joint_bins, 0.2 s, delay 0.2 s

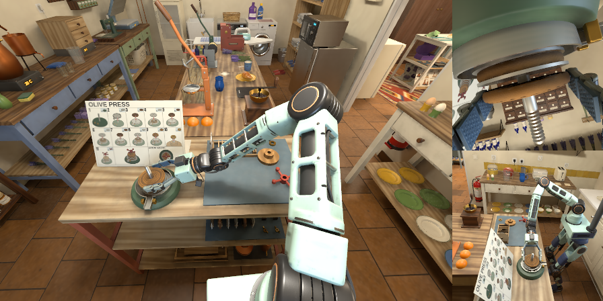R joints 23 62 46 114 80 30 18, 465 377 87, 6 94 -34, -100 7 0, 100. Torso joints 397. Base. Camera 2 128 657, 71 -6 -70, -9 -100 0

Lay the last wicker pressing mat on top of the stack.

128 128 128 128 128 128 128 165 128 128 128 128
